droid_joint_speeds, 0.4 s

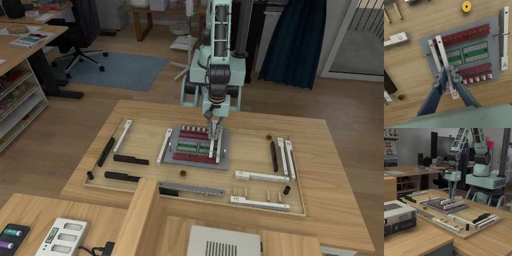R joints -5 27 1 121 -1 33 8, 435 44 93, -1 -1 -100, -1 -100 1, 11. Torso joints 320. Base. Camera 1150 57 779, -73 -10 -68, -14 99 0

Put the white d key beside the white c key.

[0.00, 0.06, 0.00, 0.01, 0.00, -0.06, 0.00, 1.00, 0.000, 0.000, 0.000, 0.000]
